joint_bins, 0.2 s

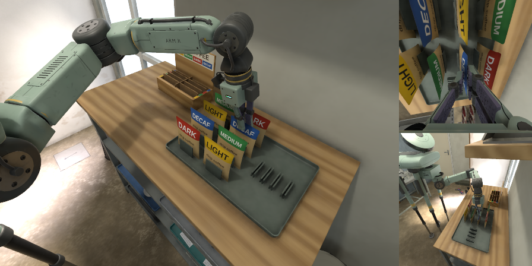R joints -23 102 78 101 -99 -85 21, 689 -289 128, 14 -21 -97, 97 -16 18, 7. Torso joints 618. Base. Camera 268 -412 502, 59 39 -71, 56 -83 2

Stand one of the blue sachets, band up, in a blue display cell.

129 132 122 123 123 122 130 17 128 128 128 128
